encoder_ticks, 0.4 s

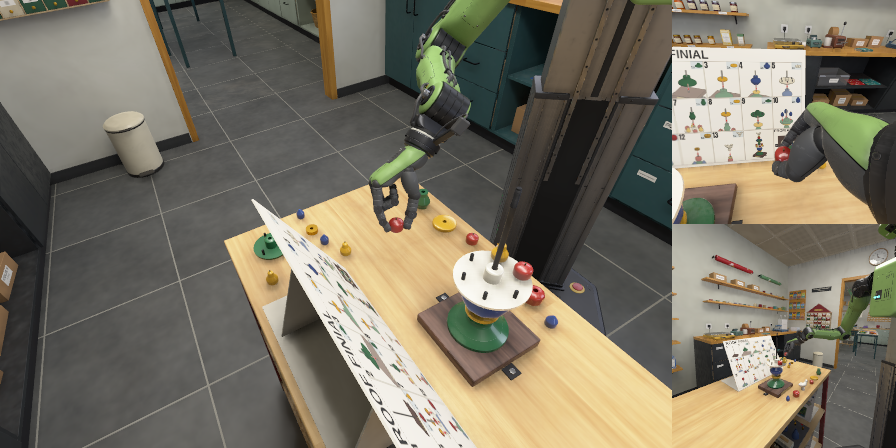R joints -12 36 110 -63 96, 469 -379 931, 46 20 -86, 40 -91 1, 11, tips 15 27 124, 15 62 126, 7 45 62, -10 43 56. Torso joints 824. Camera 975 -286 1403, -68 -28 -67, -31 95 -8
1915,2454,3302,1337,3135,11,15,27,124,15,62,126,7,45,62,-10,43,56,824

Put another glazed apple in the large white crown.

1988,2318,3380,1249,2936,0,16,38,121,17,51,122,7,45,63,-10,43,56,824
